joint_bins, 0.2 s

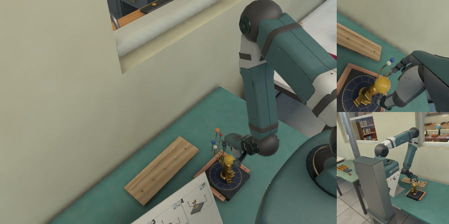R joints 20 71 137 -65 0, 359 -95 172, 0 0 -100, 94 -35 0, 46, tips 15 5 124, 15 88 125, 7 44 75. Torso joints 953. Base. Camera 94 458 1062, 49 -46 -74, -71 -71 -3

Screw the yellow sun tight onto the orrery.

128 106 141 137 128 122 128 128 128 128 128 128 128 128 128 128 128 128 128
